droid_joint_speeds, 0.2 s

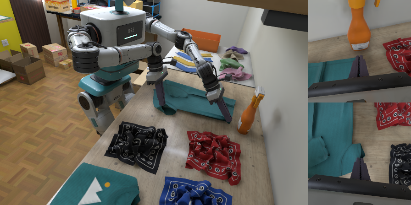R joints 98 38 -97 119 -102 81 -106, 447 -116 911, 29 2 -96, 16 -99 2, 2. L joints 85 -4 -93 42 54 -62 67, 742 14 888, 64 6 -77, 16 -99 5, 3. Torso joints 323. Base. Camera 820 -808 1466, -42 70 -58, 82 57 9

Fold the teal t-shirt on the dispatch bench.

[0.16, -0.21, 0.15, -0.06, 0.21, 0.18, 0.11, 1.00, 0.03, 0.27, 0.04, 0.40, -0.04, 0.01, 0.18, 0.99, 0.000, 0.000, 0.000, 0.00]
